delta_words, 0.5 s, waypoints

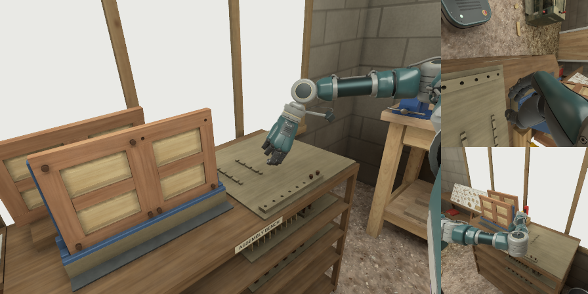R 141 396 732, -32 82 46, -35 35 -87, 22, tips 15 28 124, 24 65 125, 7 65 125, -10 40 66, -21 39 60. Base. Camera 567, -3 43 90, 100 8 0

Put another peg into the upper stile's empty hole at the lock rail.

R right 158 down 106 away 83 tipnear 27 cw 6 tipright 12 open 1t499499500i500501501m500500500l500500500 B500500500
